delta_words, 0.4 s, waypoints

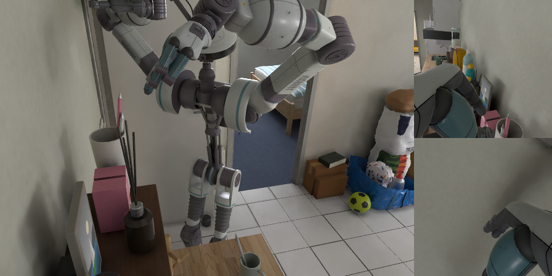R -293 81 1098, 10 -11 -99, -99 -2 -10, 119, tips 21 -14 152, 30 130 154, 6 130 155. L -114 208 621, -61 74 -27, -18 20 96, 11, tips 21 -35 153, 23 -80 155, 8 -55 93. Camera 997, 0 47 88, 100 0 0

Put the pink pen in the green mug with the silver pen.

R right 0 L left 57 down 28 near 25 tipaway 5 ccw 1 tipright 1 open 1t500500500i499500500m500500500
